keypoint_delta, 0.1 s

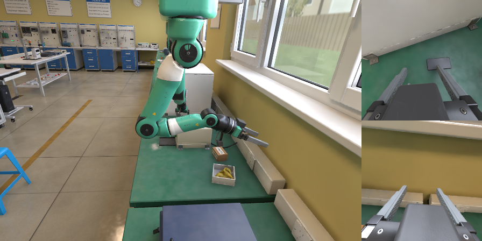R 343 409 751, 92 39 8, 8 0 -100, 80. L 42 671 1557, 10 83 55, 98 0 -18, 80. Base. Camera 698, 1 41 91, 100 -3 0

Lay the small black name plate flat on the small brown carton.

R500500500 L530498506
